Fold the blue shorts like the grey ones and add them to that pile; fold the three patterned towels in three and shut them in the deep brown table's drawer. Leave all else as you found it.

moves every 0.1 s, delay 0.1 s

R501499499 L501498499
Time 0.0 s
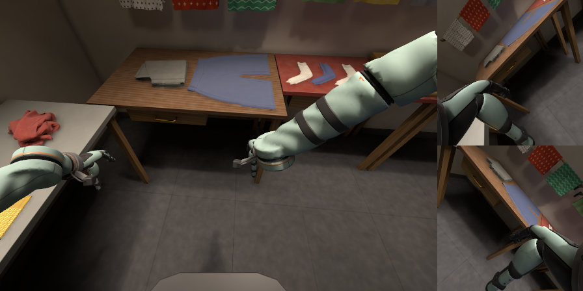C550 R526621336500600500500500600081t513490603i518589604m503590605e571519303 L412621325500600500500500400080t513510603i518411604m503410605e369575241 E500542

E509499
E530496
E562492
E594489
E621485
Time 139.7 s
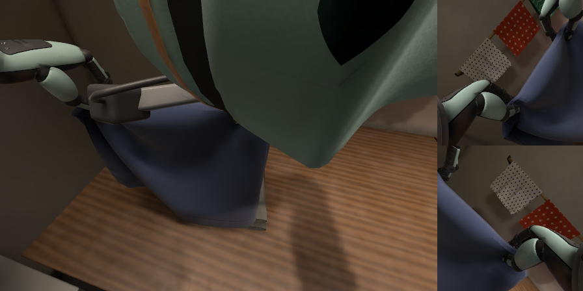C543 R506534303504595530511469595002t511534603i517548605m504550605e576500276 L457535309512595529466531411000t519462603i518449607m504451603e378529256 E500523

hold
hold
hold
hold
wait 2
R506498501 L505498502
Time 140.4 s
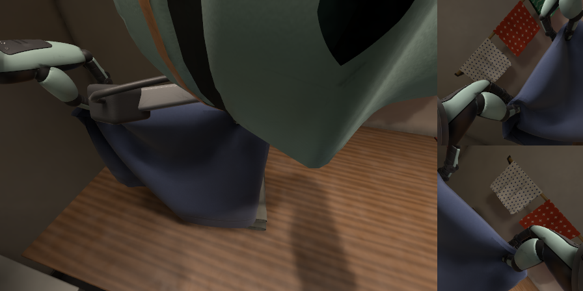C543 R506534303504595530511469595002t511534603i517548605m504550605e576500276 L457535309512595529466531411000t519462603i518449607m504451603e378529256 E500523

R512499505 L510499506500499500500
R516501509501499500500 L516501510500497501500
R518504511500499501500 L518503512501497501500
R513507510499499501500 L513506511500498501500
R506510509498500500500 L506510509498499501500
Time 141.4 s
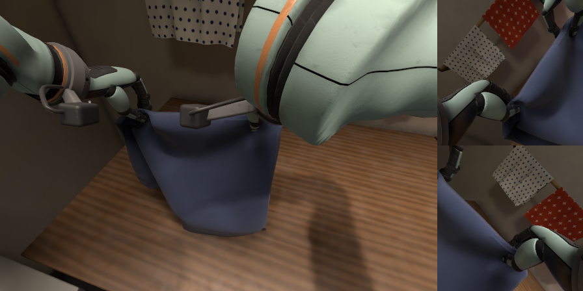C543 R513546313503597524509476597002t511534603i517548605m504550605e584514281 L465546319508597523469524408000t519462603i518449607m504451603e386533268 E500523

R503515515494500501500 L503514514494500502500
R503514516494500501500 L503514515494500502500
R504514516494500500500 L503514517494500502500
R503514516494500501500 L502514517494500502500
R503514517494500501500 L502513516495500503500
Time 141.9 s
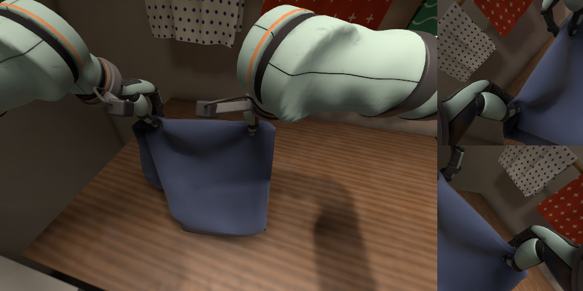C543 R514556321501599512510488599002t511534603i517548605m504550605e586523284 L466556328504599511468512406000t519462603i518449607m504451603e391538274 E500523

R503514516494500501500 L503513516495500503500
R503513516494500501500 L503513516494500502500
R503511514494500500500 L502512514495500502500
R502510512495500500500 L502509512496500502500
R502507509497500501500 L501506508497500501500
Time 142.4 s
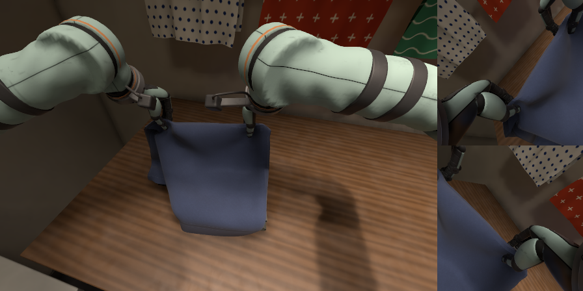C543 R515564330500600500510500600002t511534603i517548605m504550605e585531287 L467564336500600500468500405000t519462603i518449606m504451603e397542279 E500523

R502504506498500501500 L501504505498500501500
R501500502t506531482 L501501502
hold
hold
hold
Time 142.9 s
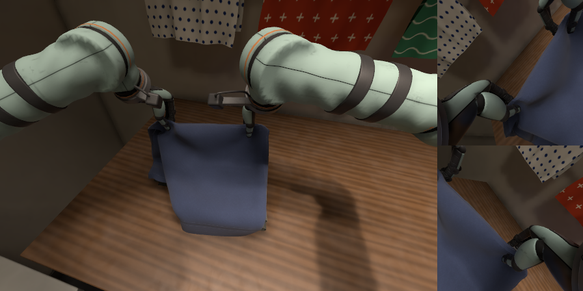C543 R516566333499600497510503599002t511534603i517548605m504550605e584534287 L468566339499600497468497405000t519462603i518449606m504451603e400543281 E500523

R501497499e498506502 L500497499
R501496499e498507503 L500496499e502505503
Re498506504 Le502508505
Re498507506 Le501509507
Re498508507 Le501510509
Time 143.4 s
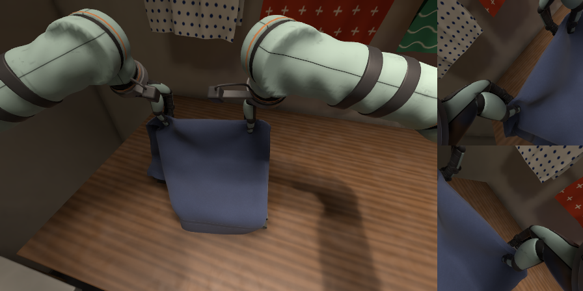C544 R516562331499600497510503599002t511534603i517548605m504550605e584532286 L468562337499600497468497405000t519462603i518449606m504451603e400541280 E500523

Re498509508 Le501512510
Re498509507 Le502512510
Re497510507 Le502512509
R500496497e497510506 L500496498e503511509
Re497510506 L500498498e503511508
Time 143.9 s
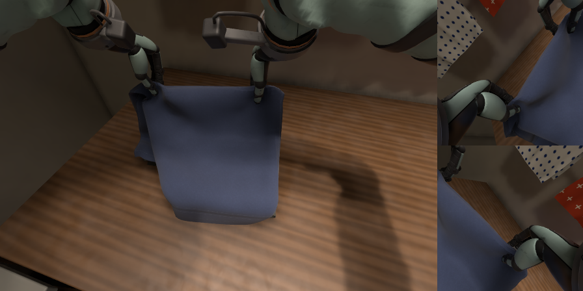C549 R516546321499600497510503599002t511534603i517548605m504550605e584520280 L468546327499600497468497405000t519462603i518449606m504451603e400530275 E500523

R501499499e498508505 L500499499e503509507
R501500500e498506504 L500499499e503506505
R501499499e498506503
Re499504502
hold
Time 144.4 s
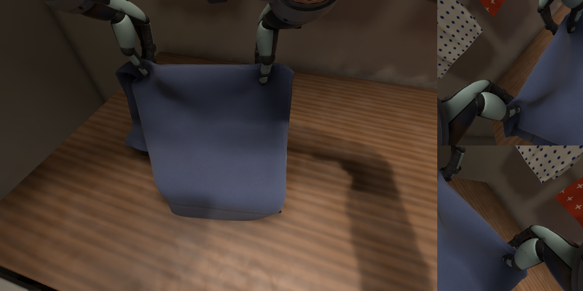C551 R516539317499600497510503599002t511534603i517548605m504550605e584516278 L468539324499600497468497405000t519462603i518449607m504451603e400526273 E500523

hold
hold
hold
hold
hold
hold
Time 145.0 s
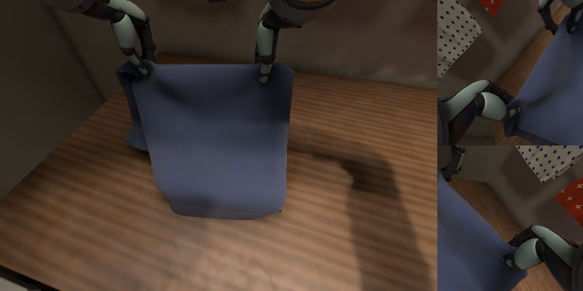C551 R516539317499600497510503599002t511534603i517548605m504550605e584515278 L468539324499600497468497405000t519462603i518449607m504451603e400526273 E500523

hold
hold
hold
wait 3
R501500502498500500500 L500500502499500500500
R501503506496500500500 L501503506498499501500
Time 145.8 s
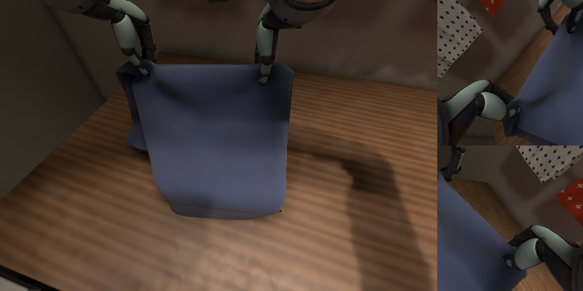C551 R516539317499600497510503599002t511534603i517548605m504550605e584515278 L468539324499600497468497405000t519462603i518449607m504451603e400526273 E500523

R502506511495500500500 L502507511497499501500
R503509515493500501500 L502508515496500501500
R503511516492500501500 L502509516495500502500
R503510516493500501500 L502510515496500502500
R502510515493500500500 L502510514496500501500
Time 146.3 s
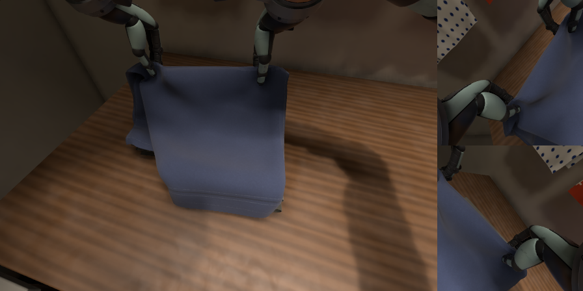C551 R516543324499599485510515598002t511534603i517548605m504550605e581519280 L468543330497599490468489406000t519462603i518449606m504451603e405527276 E500523

R502511515493500500500 L502511514496500501500
R503511515494500501500 L502511515496500502500
R503512514495500501500 L502511515496500502500
R503512514496500500500t507532481 L503511514495500502500
R503512514496500500500 L502512513495500502500
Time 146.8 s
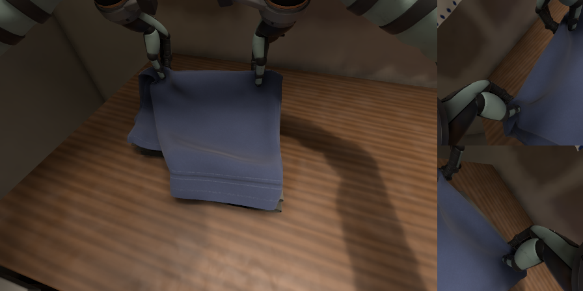C551 R517550332497596473510527596002t511534603i517548605m504550605e576524283 L469550339494598481469480407000t519463603i518449606m504451603e412530280 E500523

R502512514495500501500m500488494 L502512513496500502500
R503513513495500501500 L502513513496500502500
R503514512495500500500 L502513512495500502500
R502514512495500500500 L502513512495500502500
R502512511495500501500 L501511510496500502500
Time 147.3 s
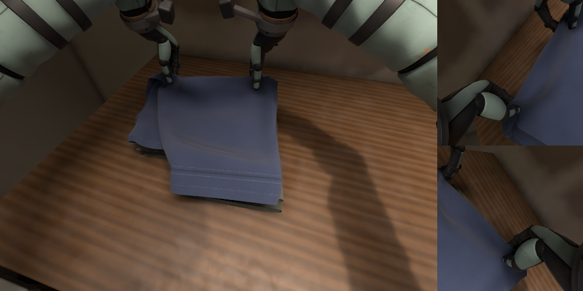C551 R519558340496593463509537592002t511534603i517548605m505550605e570529285 L471558347491595471469469410000t519463603i518449606m504451603e422532284 E500523

R502511509496500501500 L501510508497500502500
R502508505497500500500 L501507506497499502500
R502505503498500500500 L501505503
L500502500
R500500499 L499499499500500500500
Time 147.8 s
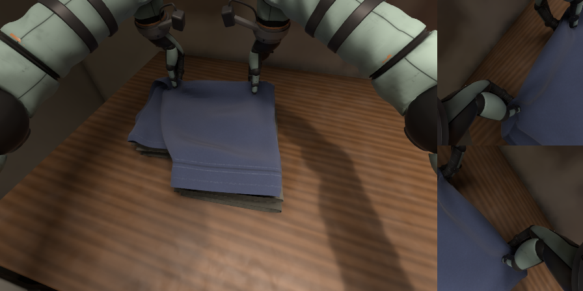C551 R519563345495590456509544589002t511534603i517548605m505550605e564532286 L471563351488593464471462412000t519463603i518449606m504451603e431533286 E500523

L499498498
hold
hold
Rt507530483i499478489m499489495 L500499498t499470481i498528486m500507497
R501499498t506528485i499479490m499490495 L500500498t497481490i498520492m500504499
R501501498t505521490i499484493m500492497 L500501498t495499498i499508497m499501501
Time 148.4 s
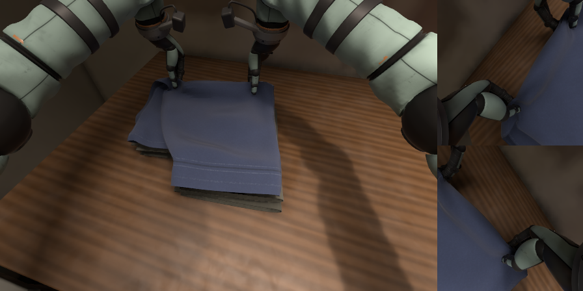C551 R519564345495590456509544589002t510534603i517548605m504550605e564532286 L471564352488593464471462412000t519463603i518449606m504451603e432533286 E500523

R501501498501500499500t503506498i500495498m500497499 L499501499501500500500t494508501i501502499m499499502
R501501499t503494501i501503500m500502500 L499501499t495512501i503499499m499496502
R500500499501500500500m500501500 Lt495509501i503499499m500498501
R500500499502500500500t503491501i501507500m500505500 L500500499t496511500i502495499m500495500
Rt502495501i501504500m500503501 L500499499501500499500t497506500i502497500m500498500
